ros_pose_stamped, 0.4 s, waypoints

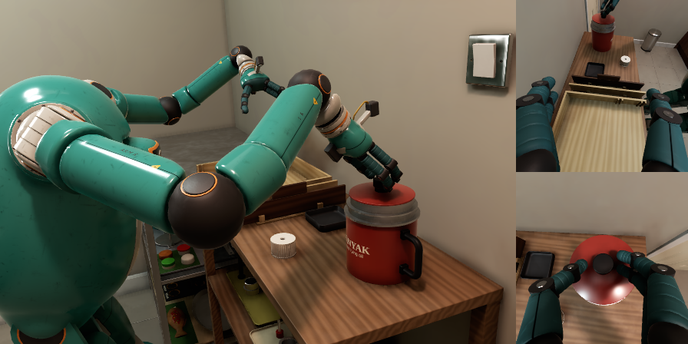R 593 -276 198, 63 11 -77, 19 -98 1, 42, tips 0 -30 145, 12 29 147, -12 29 147. L 520 216 272, 12 -82 -56, -99 -16 2, 126, tips 0 75 145, 12 -74 147, -12 -74 147. Camera 188 -981 479, 22 93 -31, 96 -25 -7
right_pose: {position: {x: 0.5930, y: -0.2757, z: 0.1979}, orientation: {x: -0.936, y: -0.090, z: -0.338, w: 0.028}}
right_gripper: {position: 0.0416}
right_thumb: {thumb_x: 0.0000, thumb_y: -0.0297, thumb_z: 0.1453}
right_index: {index_x: 0.0115, index_y: 0.0290, index_z: 0.1469}
right_middle: {middle_x: -0.0115, middle_y: 0.0290, middle_z: 0.1469}
left_pose: {position: {x: 0.5200, y: 0.2161, z: 0.2723}, orientation: {x: 0.675, y: -0.571, z: 0.350, w: 0.309}}
left_gripper: {position: 0.1261}
left_thumb: {thumb_x: 0.0000, thumb_y: 0.0751, thumb_z: 0.1454}
left_index: {index_x: 0.0115, index_y: -0.0741, index_z: 0.1465}
left_middle: {middle_x: -0.0115, middle_y: -0.0741, middle_z: 0.1465}

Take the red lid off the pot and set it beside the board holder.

right_pose: {position: {x: 0.5931, y: -0.2761, z: 0.1869}, orientation: {x: -0.936, y: -0.088, z: -0.340, w: 0.025}}
right_gripper: {position: 0.0420}
right_thumb: {thumb_x: 0.0000, thumb_y: -0.0297, thumb_z: 0.1452}
right_index: {index_x: 0.0115, index_y: 0.0294, index_z: 0.1469}
right_middle: {middle_x: -0.0115, middle_y: 0.0294, middle_z: 0.1469}
left_pose: {position: {x: 0.5201, y: 0.2160, z: 0.2723}, orientation: {x: 0.675, y: -0.571, z: 0.350, w: 0.308}}
